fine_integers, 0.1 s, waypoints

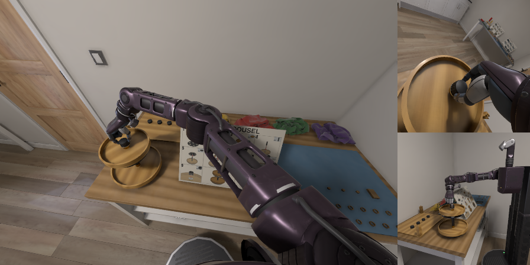R 551 175 219, 0 0 -100, 0 100 0, 16, tips 13 19 105, 13 59 105, 5 37 59, -8 35 52, -18 34 47. Base. Head -16 46. Camera 130 -22 630, 67 -19 -72, -28 -96 0
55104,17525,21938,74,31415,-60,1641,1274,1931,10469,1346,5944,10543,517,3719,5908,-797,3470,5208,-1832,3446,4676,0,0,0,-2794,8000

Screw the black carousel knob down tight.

55081,17491,22011,151,31453,-43,2003,1574,1531,10469,1146,6444,10543,515,3720,5918,-797,3470,5219,-1820,3446,4681,-13,-29,-3,-2822,8003
